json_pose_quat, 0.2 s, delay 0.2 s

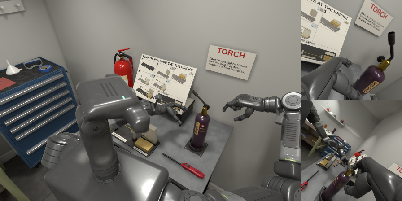R 495 -268 344, 7 45 -89, 13 88 46, 29, tips 15 16 124, 15 77 125, 6 43 74, -10 40 66, -22 39 60. L 542 -43 210, 4 -88 -47, -100 -5 1, 96, tips 15 9 124, 24 -102 125, 7 -102 125, -10 -40 66, -22 -39 59. Base. Camera -171 -218 867, 71 37 -61, 44 -90 -2
{"right": {"position": [0.495, -0.268, 0.344], "rotation": [0.018, 0.070, 0.970, 0.233], "gripper": 0.029, "thumb": [0.015, 0.016, 0.124], "index": [0.015, 0.077, 0.125], "middle": [0.006, 0.043, 0.074], "ring": [-0.010, 0.040, 0.066], "little": [-0.022, 0.039, 0.060]}, "left": {"position": [0.542, -0.043, 0.210], "rotation": [0.357, 0.622, -0.590, 0.371], "gripper": 0.096, "thumb": [0.015, 0.009, 0.124], "index": [0.024, -0.102, 0.125], "middle": [0.007, -0.102, 0.125], "ring": [-0.010, -0.040, 0.066], "little": [-0.022, -0.039, 0.059]}, "base": [0.000, 0.000, 0.000]}

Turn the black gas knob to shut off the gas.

{"done": true}
